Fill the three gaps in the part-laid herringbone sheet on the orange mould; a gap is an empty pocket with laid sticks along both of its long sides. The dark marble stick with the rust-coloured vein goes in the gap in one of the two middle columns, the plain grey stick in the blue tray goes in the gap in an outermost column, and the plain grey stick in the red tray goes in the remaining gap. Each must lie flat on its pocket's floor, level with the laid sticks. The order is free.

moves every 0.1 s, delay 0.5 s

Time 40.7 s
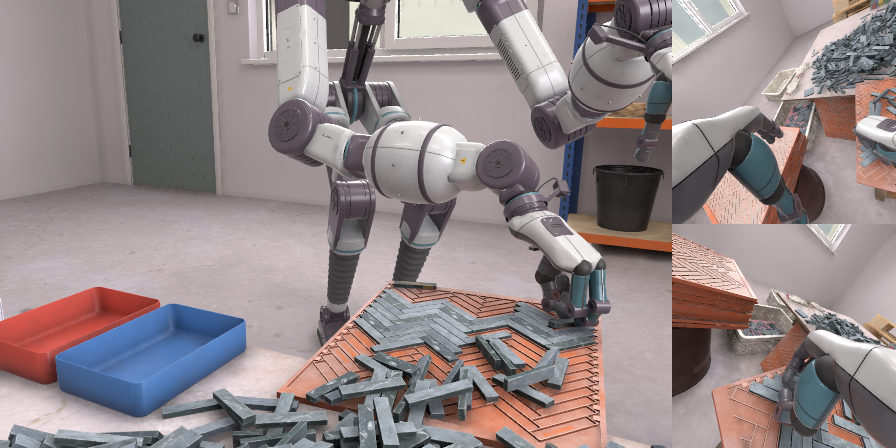C513 R585585452508599492531490405002t524540633i527569636m509556579e482524553 L630525474501600500469500595119t521514652i530370654m506370654e631519603

Rt500499500
Rt500498500i500502500
Rt500497500i499506500m500499505
Rt500494500i499509499m500498509
Rt500494500i499509499m500498509
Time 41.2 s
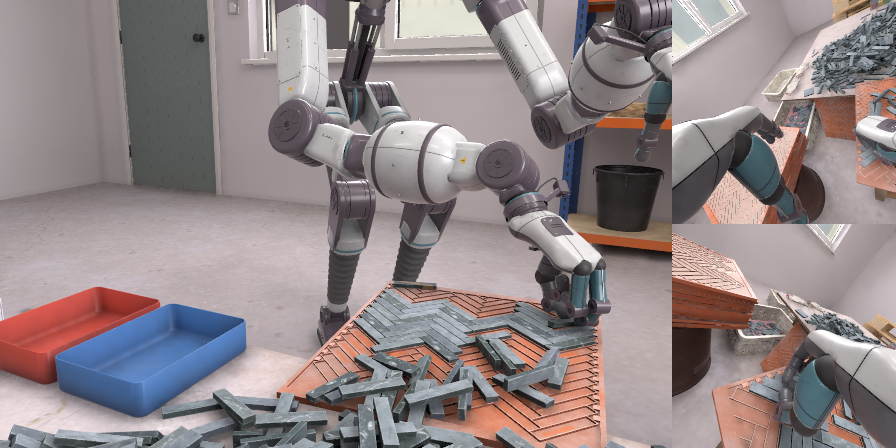C513 R585585452508599492531490405003t524539633i527570636m509556579e482524553 L630525474501600500469500595119t521514652i530370654m506370654e631519603

Rt500497500m500500507
Rm500501505
Rt500502500
Rm500500502
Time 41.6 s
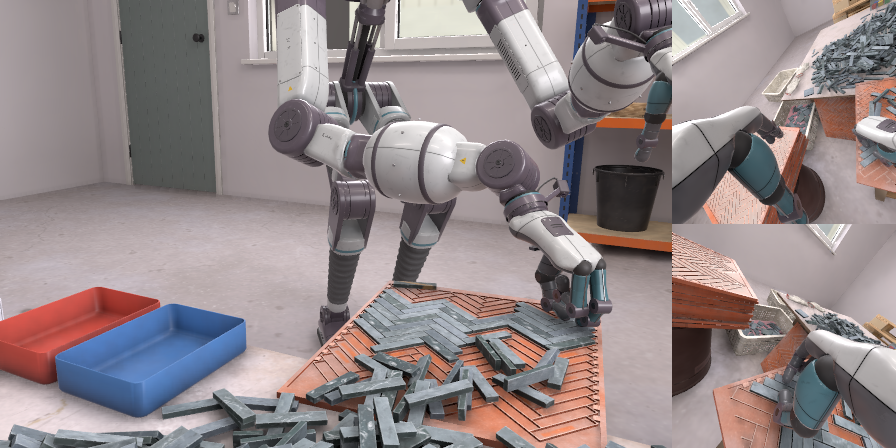C513 R585585452508599492531490405009t524536633i526576636m509554584e482524553 L630525474501600500469500595119t521514652i530370654m506370654e631519603

hold
Rm500500501
hold
R500499500
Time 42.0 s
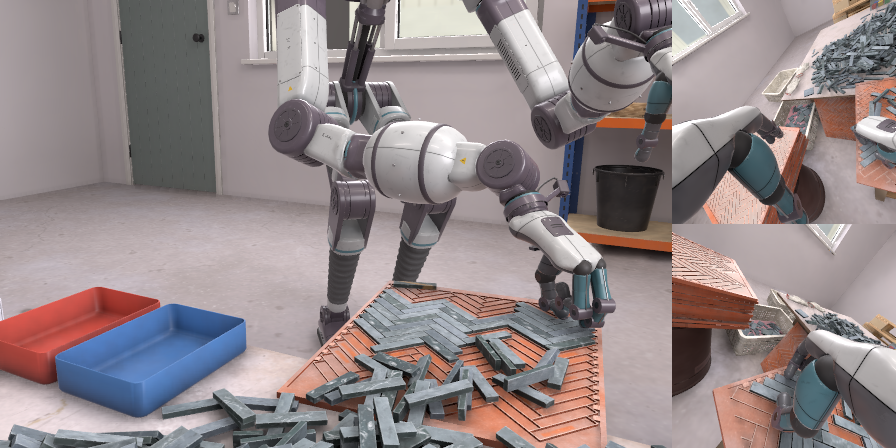C513 R585585452508599492531490405013t524535633i526581635m509554592e482524553 L630525474501600500469500595119t521514652i530370654m506370654e631519603

R500497500
R499494501
R497491503500501500500
R492488507500503500500
R486486512500505501500
R480487518500507501500
R475488523501509501500e482509520
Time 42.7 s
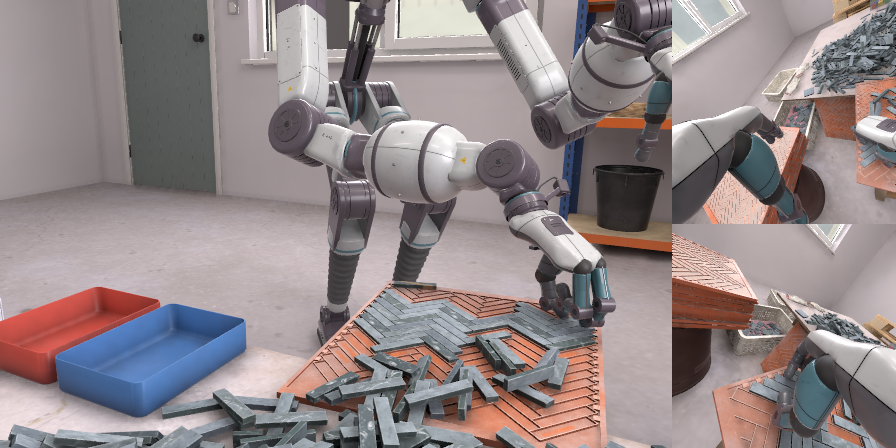C513 R585584452508599492531490405013t524535633i526581635m509554593e481524553 L630525474501600500469500595119t521514652i530370654m506370654e631519603

R469491527501511501500e479510524
R465494529501512502500e479510528
R463498532502513502500e480511531
R462499533501513502500e480510532
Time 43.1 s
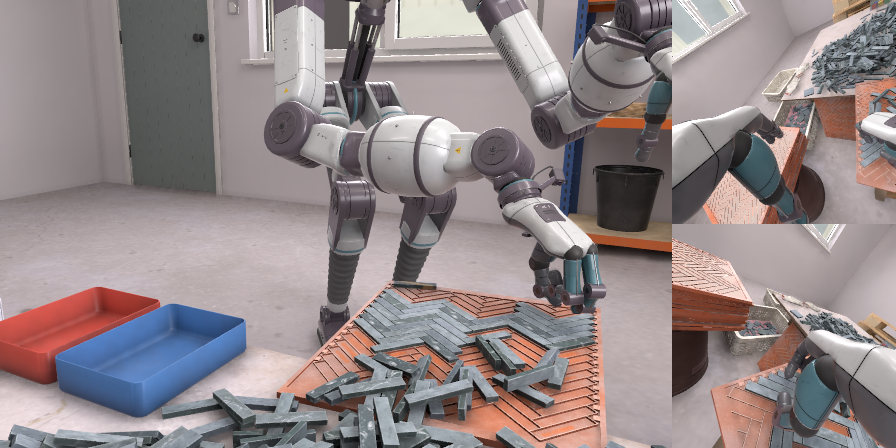C513 R580578456507599491524490404013t524535633i526581635m509554593e477526557 L630525474501600500469500595119t521514652i530370654m506370654e631519603

R461501533501513502500e480508533
R462501533502513502500
R463502532502512502500
R465503531501511503500
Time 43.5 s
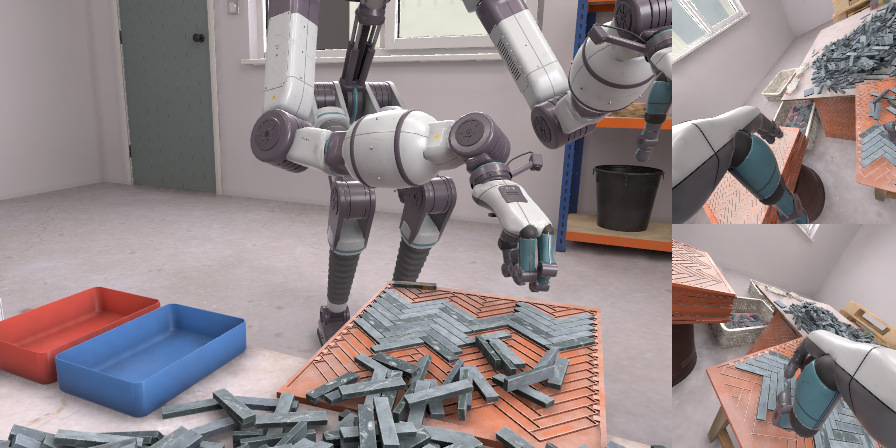C513 R567575467505599491511491401013t524535633i526581635m509554593e467531569 L630525474501600500469500595119t521514652i530370654m506370654e631519603

R468505528501510503500e484503527
R473506523501508502500e485501522
R479509518501505501500e487500518
R484510514e489499514
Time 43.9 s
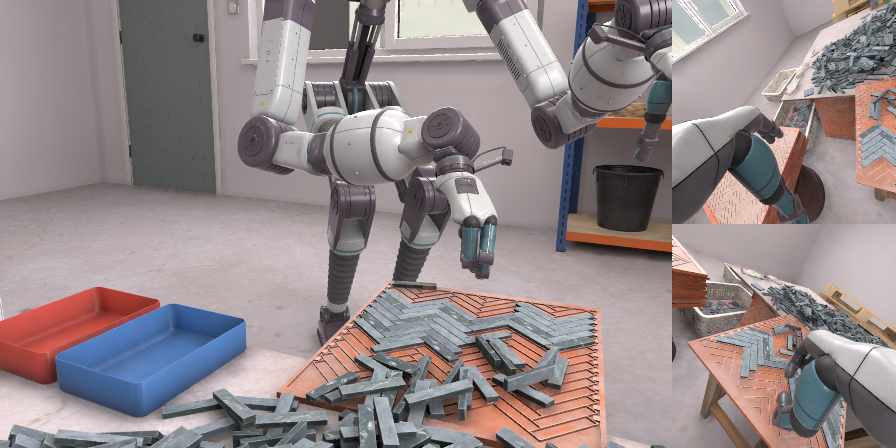C513 R551574480503600492492493401013t524535633i526581635m509554593e459534583 L630525474501600500469500595119t521514652i530370654m506370654e631519603

R488511510501501501500e491499510
R492509507e493499507
R495507505
R497505503
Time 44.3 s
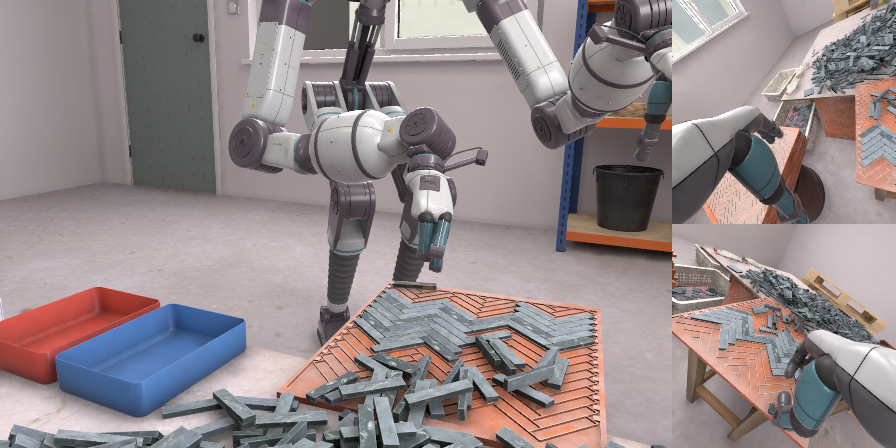C513 R538576491500600493480493402013t524535633i526581635m509554593e452534593 L630525474501600500469500595119t521514652i530370654m506370654e631519603

R498503501
R499501501
hold
hold
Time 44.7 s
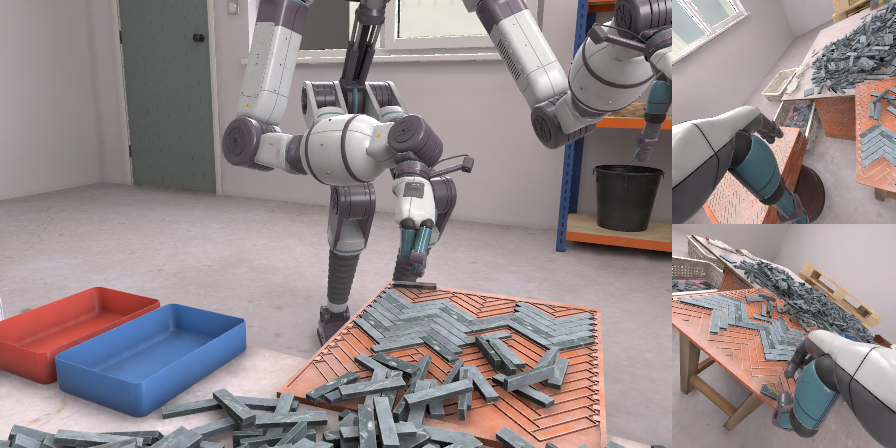C513 R533580494499600494478494403013t524535633i526581635m509554593e448534597 L630525474501600500469500595119t521514652i530370654m506370654e631519603

hold
R500502500
R500503500499500500500
R500506500
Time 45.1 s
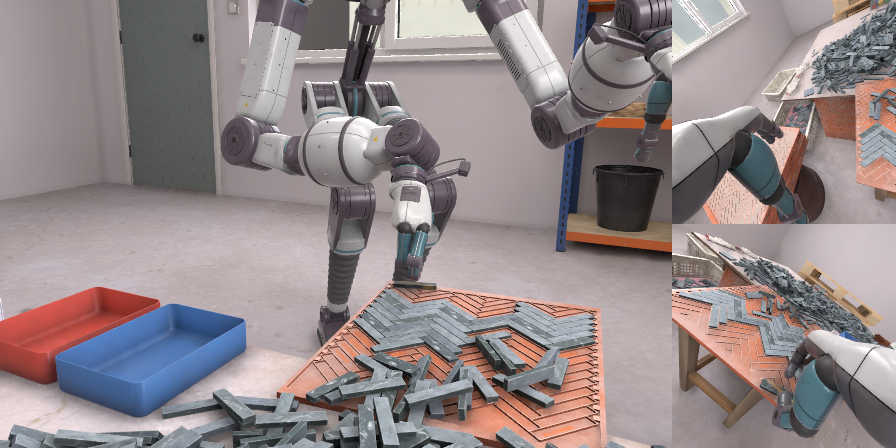C513 R532581495499600494478494403013t524535633i526581635m509554593e448534597 L630525474501600500469500595119t521514652i530370654m506370654e631519603

R500507500
R500508501
R500507501
R500505501499499500500
R500503500
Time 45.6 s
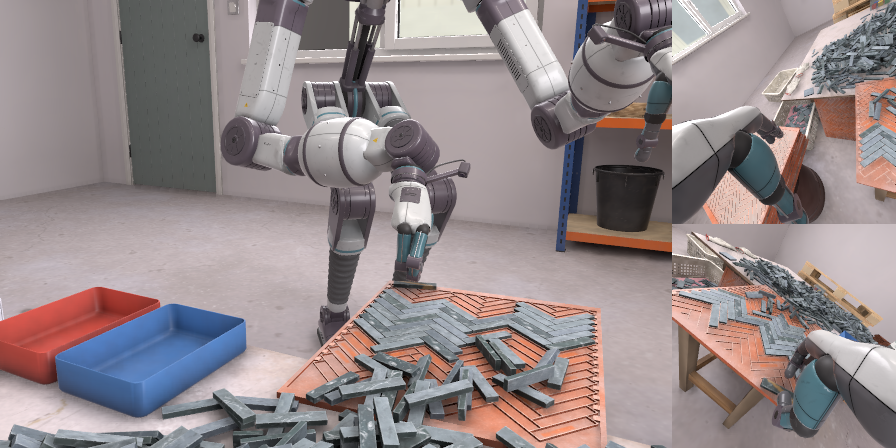C513 R532582495499600493478493403013t524535633i526581635m509554593e448534598 L630525474501600500469500595119t521514652i530370654m506370654e631519603

hold
hold
hold
Rt500503500i500497500
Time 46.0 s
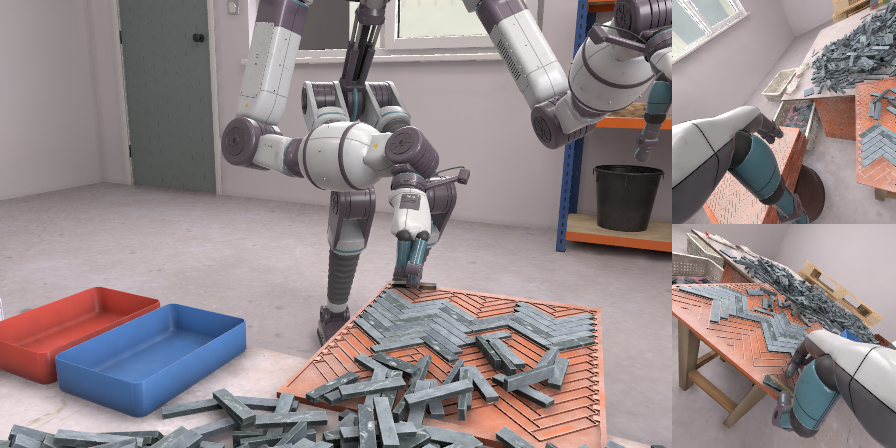C513 R532585495499600492479492403013t524535633i526581635m509554593e448534599 L630525474501600500469500595119t521514652i530370654m506370654e631519603

Rt500504500i500495500
Rt500504500
Ri500495500
Rt500502500i500495500
Rt500502500i500495500
Rt500503500i501495500
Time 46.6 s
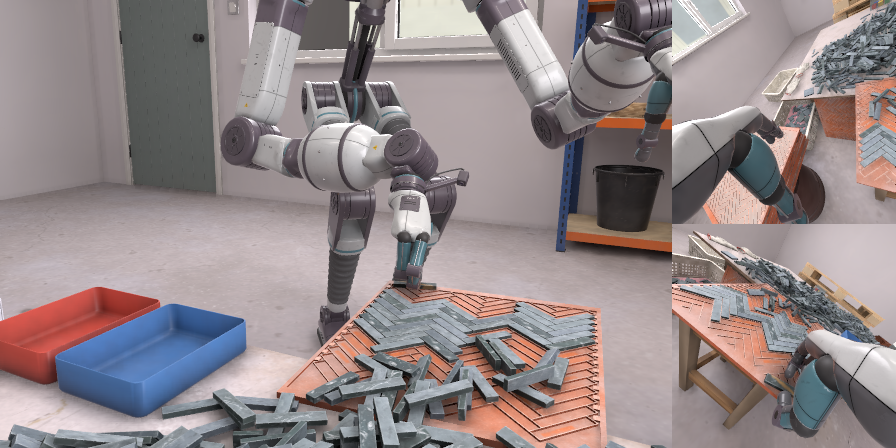C513 R532586495499600492479492403011t524536633i526580635m509554593e448534599 L630525474501600500469500595119t521514652i530370654m506370654e631519603

Rt500504500i501495500
Rt500500499i500499500
Rt500502498i500498498m500500499
Rt501503498i501497497m500499496
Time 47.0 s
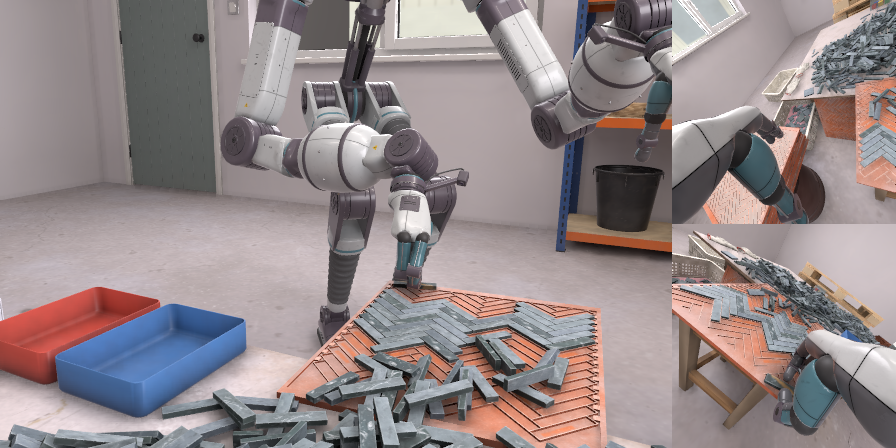C513 R532586495499600492479492403003t524540633i527573636m509554593e448534599 L630525474501600500469500595119t521514652i530370654m506370654e631519603

hold
Rt501505499i501495498m500500496
Rm500500496
Rm500500496
